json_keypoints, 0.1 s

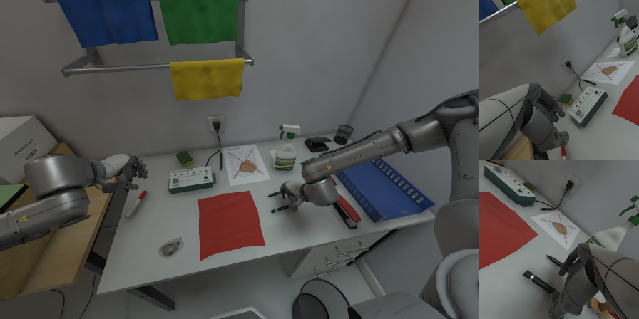R 505 -296 773, -1 0 -100, 99 13 -1, 20, tips 15 25 122, 17 74 123, 6 47 80, -11 44 71. L 572 238 963, 17 -6 -98, -93 33 -18, 26, tips 15 -29 134, 25 -72 135, 7 -72 135, -11 -72 131. Base. Head -11 43. Camera 136 -16 1412, 72 -15 -68, -20 -98 0
{"right": {"points": [505.2, -295.4, 893.1, 485.0, -298.4, 773.2, 524.2, -293.2, 772.9], "thumb": [15.4, 24.6, 121.9], "index": [17.4, 74.0, 123.3], "middle": [6.3, 46.7, 80.0], "ring": [-10.8, 43.7, 71.0]}, "left": {"points": [552.3, 244.9, 1081.0, 550.7, 245.5, 958.8, 593.8, 230.1, 967.0], "thumb": [15.1, -29.3, 134.1], "index": [25.0, -71.9, 135.2], "middle": [6.8, -72.1, 135.1], "ring": [-11.2, -72.2, 131.3]}, "base": [0.0, 0.0, 0.000], "head": [-0.200, 0.749]}

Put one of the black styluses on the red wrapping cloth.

{"right": {"points": [504.8, -296.6, 884.3, 486.8, -298.8, 764.4, 521.8, -294.2, 764.2], "thumb": [16.2, 26.9, 122.0], "index": [18.2, 70.8, 123.4], "middle": [6.3, 46.8, 80.0], "ring": [-10.9, 43.3, 71.1]}, "left": {"points": [552.3, 244.7, 1080.7, 550.7, 245.3, 958.5, 593.8, 230.0, 966.7], "thumb": [15.3, -28.7, 134.5], "index": [25.2, -72.3, 135.3], "ring": [-11.2, -72.5, 131.0]}, "base": [0.1, 0.0, 0.000]}
